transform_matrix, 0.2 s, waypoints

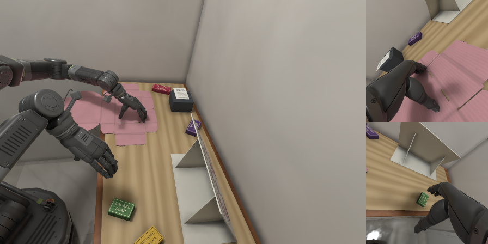R 483 81 183, 0 0 -100, 100 0 0, 96, tips 15 -12 123, 21 106 124, 4 106 125, -13 107 122, -28 104 102. L 449 479 27, 3 1 -100, -98 -20 -3, 96, tips 14 13 123, 21 -106 124, 3 -104 125, -13 -107 122, -28 -104 102. Base. Camera 714 -254 716, -1 76 -65, 97 17 19
right matrix: 0.001 1.000 -0.001 0.483 1.000 -0.001 -0.002 0.081 -0.002 -0.001 -1.000 0.183; gripper: 0.096; thumb: 0.015 -0.012 0.123; index: 0.021 0.106 0.124; middle: 0.004 0.106 0.125; ring: -0.013 0.107 0.122; little: -0.028 0.104 0.102
left matrix: 0.197 -0.980 0.030 0.449 -0.980 -0.197 0.011 0.479 -0.005 -0.032 -0.999 0.027; gripper: 0.096; thumb: 0.014 0.013 0.123; index: 0.021 -0.106 0.124; middle: 0.003 -0.104 0.125; ring: -0.013 -0.107 0.122; little: -0.028 -0.104 0.102
base: 0.000 0.000 0.000

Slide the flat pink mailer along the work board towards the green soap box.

right matrix: 0.000 1.000 -0.001 0.483 1.000 0.000 -0.001 0.081 -0.001 -0.001 -1.000 0.183
left matrix: 0.191 -0.981 0.026 0.470 -0.981 -0.192 0.000 0.438 0.005 -0.026 -1.000 0.024; thumb: 0.018 0.010 0.124; middle: 0.006 -0.107 0.125
